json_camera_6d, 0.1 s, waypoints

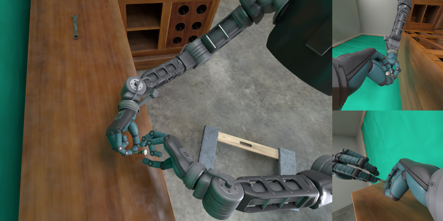R -100 129 580, 28 96 -4, -54 12 -83, 0, tips 18 35 106, 20 50 107, 6 45 63, -10 43 56. L -53 114 562, -89 15 43, 8 98 -17, 30, tips 15 -24 125, 24 -69 126, 6 -69 126, -10 -40 66. Base. Camera 1629, 13 -50 -85
{"right": {"position": [-0.100, 0.129, 0.580], "rotation": [0.791, -0.254, -0.557, -0.544, 0.124, -0.830], "gripper": 0.000, "thumb": [0.018, 0.035, 0.106], "index": [0.020, 0.050, 0.107], "middle": [0.006, 0.045, 0.063], "ring": [-0.010, 0.043, 0.056]}, "left": {"position": [-0.053, 0.114, 0.562], "rotation": [0.447, 0.121, 0.886, 0.077, 0.982, -0.173], "gripper": 0.030, "thumb": [0.015, -0.024, 0.125], "index": [0.024, -0.069, 0.126], "middle": [0.006, -0.069, 0.126], "ring": [-0.010, -0.040, 0.066]}, "base": [0.000, 0.000, 0.000]}

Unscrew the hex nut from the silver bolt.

{"right": {"position": [-0.100, 0.129, 0.581], "rotation": [0.795, -0.249, -0.553, -0.536, 0.136, -0.833], "gripper": 0.000, "thumb": [0.021, 0.053, 0.097], "index": [0.025, 0.030, 0.087], "middle": [0.006, 0.044, 0.063], "ring": [-0.010, 0.043, 0.056]}, "left": {"position": [-0.055, 0.115, 0.560], "rotation": [0.333, 0.857, 0.395, -0.320, 0.496, -0.807], "gripper": 0.030, "thumb": [0.015, -0.024, 0.125], "index": [0.024, -0.070, 0.126], "middle": [0.006, -0.069, 0.126], "ring": [-0.010, -0.040, 0.066]}, "base": [0.000, 0.000, 0.000]}
